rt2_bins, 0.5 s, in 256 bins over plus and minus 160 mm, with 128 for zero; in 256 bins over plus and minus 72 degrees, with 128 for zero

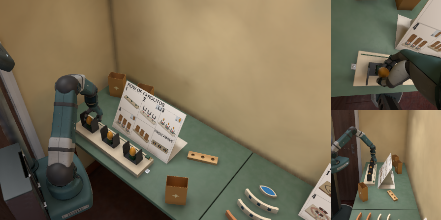R 302 467 92, -59 13 -80, 78 -17 -60, 34, tips 17 24 125, 25 72 126, 7 73 126. Base. Camera 42 -846 1451, 35 61 -70, 88 -48 2

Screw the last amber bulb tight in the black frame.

0 127 130 127 128 129 230 150 129 126 128 128 130 128 128 128 128 128 128 128
